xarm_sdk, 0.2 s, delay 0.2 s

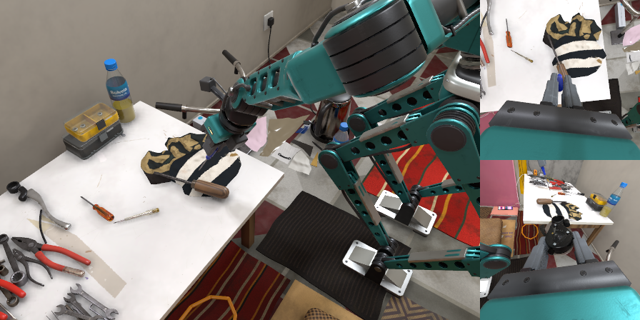R 400 19 128, 32 90 -29, 90 -20 39, 48. L 420 445 192, 49 0 -87, -28 -95 -16, 13. Camera 15 894 771, 41 -56 -72, -81 -58 -1
right.set_servo_cartesian([400.4, 18.9, 127.8, 126.3, -61.1, 127.6])
right.set_gripper_position(436)
left.set_servo_cartesian([419.6, 445.4, 191.6, -169.8, -27.9, -21.4])
left.set_gripper_position(121)

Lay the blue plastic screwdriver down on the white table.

right.set_servo_cartesian([373.7, 36.0, 151.1, 130.8, -60.0, 140.5])
right.set_gripper_position(348)
left.set_servo_cartesian([423.8, 526.5, 148.7, -178.2, -31.6, 0.6])
left.set_gripper_position(39)
